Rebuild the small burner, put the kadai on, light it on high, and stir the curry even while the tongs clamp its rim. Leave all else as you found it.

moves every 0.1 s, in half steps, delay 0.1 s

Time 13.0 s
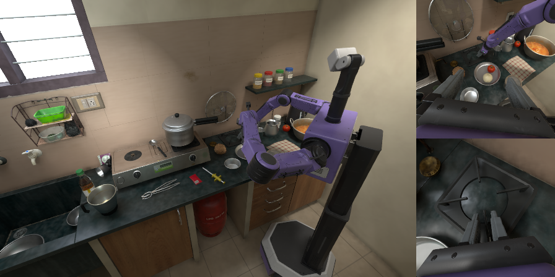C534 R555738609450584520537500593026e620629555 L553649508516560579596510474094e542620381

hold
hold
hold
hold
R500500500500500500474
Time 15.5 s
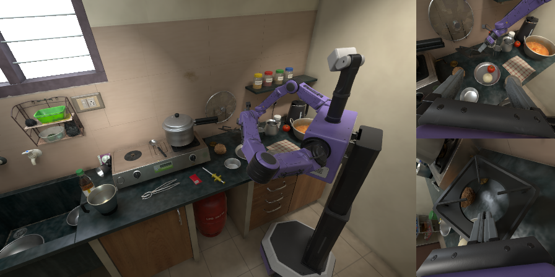C534 R558709592429567479518547587005e634612563 L553649508516560579596509474094e542620381

R549388410504510510500
R552390410504512507500
R552392410507510504500e581394423
R549396410510510504500e580406410
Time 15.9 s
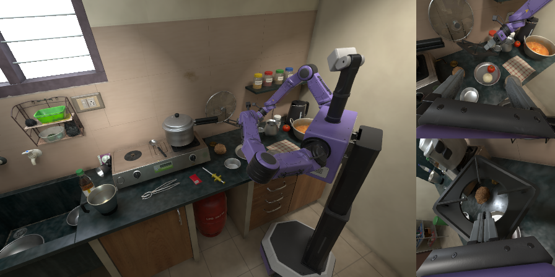C534 R567690577424564486522546586005e647590555 L553649509516560579596509474094e542620381

R546402415511510503500e576418400
R540418424510510501500e567436403
R534436438508508500500e566454427
R522460456507508499500e600490516
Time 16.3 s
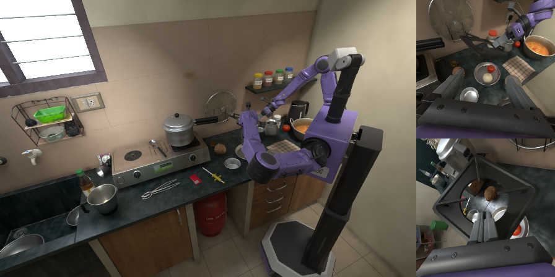C534 R575673563423564495528540587005e660575538 L553649508516560579596509474094e542620381

R514472466506504497500e642534607
R514482469503500494500e646564640
R516478476504498496500e618572617
R513474468510502493500e577560576
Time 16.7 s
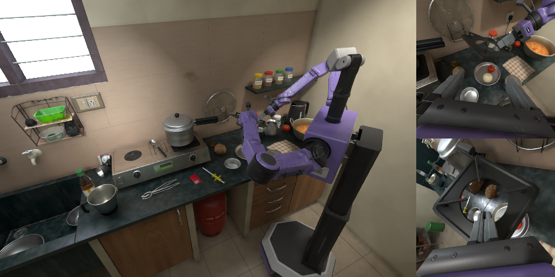C534 R578669557426567499532536588005e681577548 L553649508516560579596509474094e542620381

R510468451520508486500e537530534
R505480436528508472500e486498500
R500500432533506459500e435476477
R495518446530502459500e414476475
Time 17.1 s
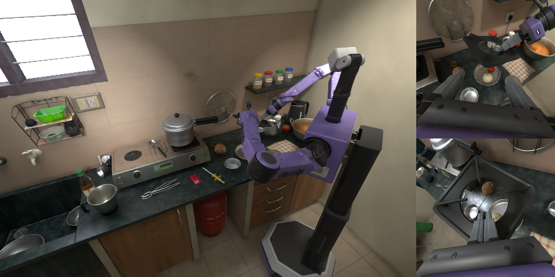C534 R580665548435575511539521590005e689583556 L553649508516560579596510474094e542619381

R493524465523500466500e421490485
R494518483514500480500e448500498
R499508493e473502501
Re493500501
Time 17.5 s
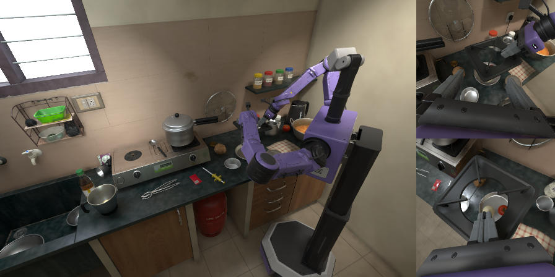C534 R578669542451584522542500591005e675580553 L553649508516560579596509474094e542620381

hold
hold
hold
B500500498
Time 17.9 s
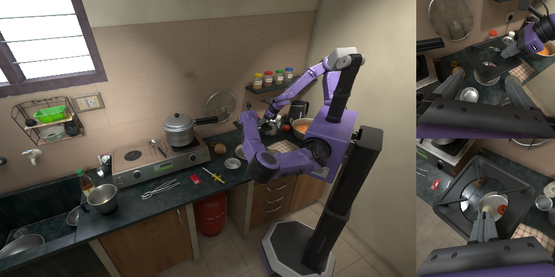C534 R579669542451584523542500591005e674580553 L553649508516560579596510474094e542619381

B500500493
B500500485
B500500478
B500500471
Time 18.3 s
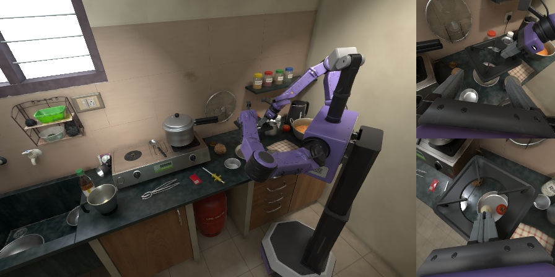C534 R581669544452584524544500590005e676580553 L554649511518560578595510471094e541620383

R501498501 L501500501 B500500464
L501500501 B501500457
B501500452
R503498500 B500500446
